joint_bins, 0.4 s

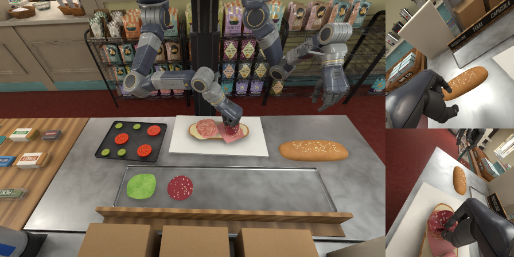R joints 13 54 -75 91 57 -66 -6, 416 109 64, -1 0 -100, 27 96 0, 1, tips 16 30 125, 18 47 124, 6 45 63, -10 43 56, -22 42 51. L joints 79 39 -40 112 44 -101 -8, 403 426 156, 0 -1 -100, -100 -9 0, 18, tips 15 -24 124, 15 -69 125, 6 -43 74, -10 -40 66, -21 -39 60. Torso joints 536. Base. Camera 941 6 617, -67 -7 -74, -5 100 -5

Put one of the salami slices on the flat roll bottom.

124 128 129 123 127 130 128 0 128 128 128 128 128 128 128 128 128 128 128 128 128 128 128 128 128 128 128 128 128 128 45 128 128 128 128 128 128 128 128 128 128 128 128 128 128 128 128 128 128 128
